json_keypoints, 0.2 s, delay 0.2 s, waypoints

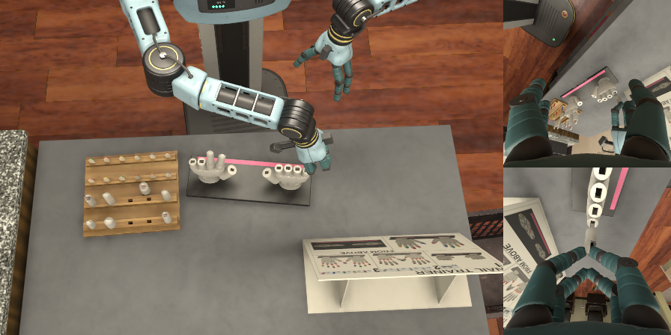R 532 140 192, 12 32 -94, -99 11 -8, 0, tips 19 -8 130, 19 8 131, -19 5 130, -19 -4 130. L 344 175 276, 15 -22 -96, 81 58 -1, 112, tips 19 66 131, 19 -66 131, -19 -66 131, -19 66 131. Base. Camera 994 -103 1445, -35 6 -93, 16 99 0
{"right": {"points": [517.5, 101.6, 304.9, 541.5, 139.2, 193.1, 521.7, 141.5, 191.4], "thumb": [18.6, -7.7, 129.6], "index": [18.6, 7.5, 130.6], "middle": [-18.6, 5.2, 130.0], "ring": [-18.6, -4.1, 130.1]}, "left": {"points": [325.5, 200.8, 391.4, 397.0, 213.1, 275.3, 290.1, 136.2, 276.0], "thumb": [18.6, 66.1, 131.0], "index": [18.6, -66.1, 131.0], "middle": [-18.6, -66.1, 131.0], "ring": [-18.6, 66.1, 131.0]}, "base": [0.0, 0.0, 0.000]}

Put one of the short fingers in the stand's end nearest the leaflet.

{"right": {"points": [517.2, 100.8, 293.1, 541.2, 137.6, 181.0, 521.4, 139.9, 179.3], "thumb": [18.6, 18.2, 113.7], "index": [18.6, -31.3, 97.7], "middle": [-18.6, -31.3, 99.1], "ring": [-18.6, 33.3, 98.4]}, "left": {"points": [326.0, 199.5, 391.5, 396.8, 212.8, 275.1, 290.5, 135.1, 276.0]}, "base": [0.0, -0.1, 0.000]}
